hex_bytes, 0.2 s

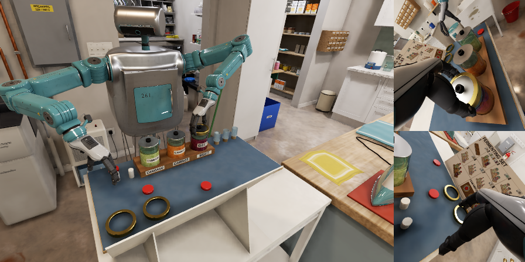R -288 454 509, 0 100 0, 91 -1 -42, 96, tips 15 -12 123, 21 101 126, 4 106 125. L 27 438 813, 0 100 -1, 52 1 85, 80, tips 14 1 124, 22 -94 126, 4 -94 125. Base. Camera 1480, 2 49 87, 100 -4 0

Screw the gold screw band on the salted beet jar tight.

8008008008008008000008008008008008008008008008008007FE80F7F8803AF5515800800800800800800800800800800800800
